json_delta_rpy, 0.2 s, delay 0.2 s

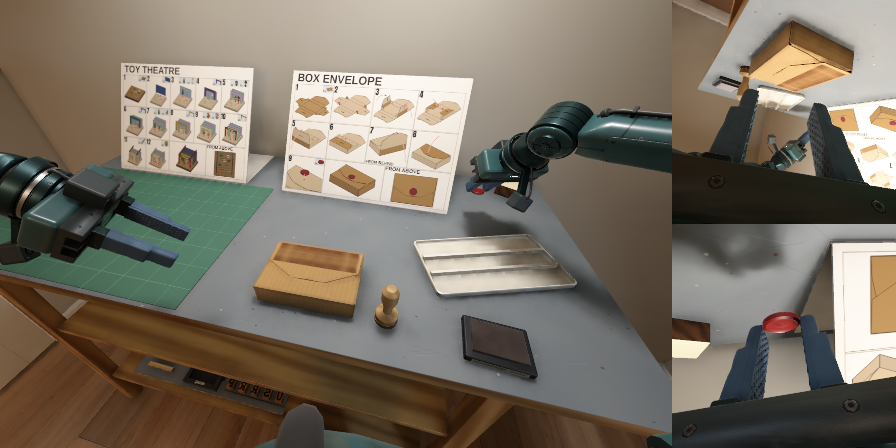R 589 -374 81, 62 -5 -78, 7 100 0, 27. L 397 178 137, 2 -76 -65, 100 2 1, 40. Base. Head -6 38. Camera 115 -9 374, 78 -8 -62, -10 -99 0

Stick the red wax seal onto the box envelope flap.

{"right": {"position": {"x": -18.1, "y": 41.5, "z": -0.1}, "rotation": {"roll": -0.1, "pitch": -0.3, "yaw": 2.5}, "grip": 0.21}}
